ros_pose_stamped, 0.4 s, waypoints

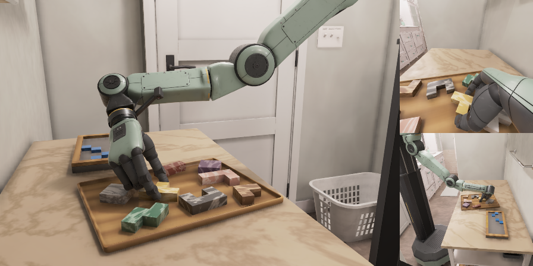R 580 247 27, -50 5 -86, 7 100 2, 36, tips 20 16 149, 20 90 150, 8 53 90, -13 48 80. Base. Camera 455 892 316, 5 -97 -25, -100 -5 -1
pose: {position: {x: 0.5804, y: 0.2469, z: 0.0272}, orientation: {x: -0.030, y: -0.965, z: -0.019, w: 0.261}}
gripper: {position: 0.0357}
thumb: {thumb_x: 0.0196, thumb_y: 0.0165, thumb_z: 0.1485}
index: {index_x: 0.0196, index_y: 0.0899, index_z: 0.1501}
middle: {middle_x: 0.0078, middle_y: 0.0527, middle_z: 0.0895}
ring: {ring_x: -0.0131, ring_y: 0.0481, ring_z: 0.0797}
base: {forward: 0.0000, left: 0.0000, turn_left: 0.000}

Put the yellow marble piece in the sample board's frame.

pose: {position: {x: 0.5810, y: 0.2459, z: 0.0430}, orientation: {x: -0.032, y: -0.965, z: -0.020, w: 0.261}}
gripper: {position: 0.0157}
thumb: {thumb_x: 0.0225, thumb_y: 0.0545, thumb_z: 0.1397}
index: {index_x: 0.0247, index_y: 0.0545, index_z: 0.1390}
middle: {middle_x: 0.0078, middle_y: 0.0527, middle_z: 0.0856}
ring: {ring_x: -0.0131, ring_y: 0.0481, ring_z: 0.0761}
base: {forward: 0.0002, left: 0.0000, turn_left: 0.000}
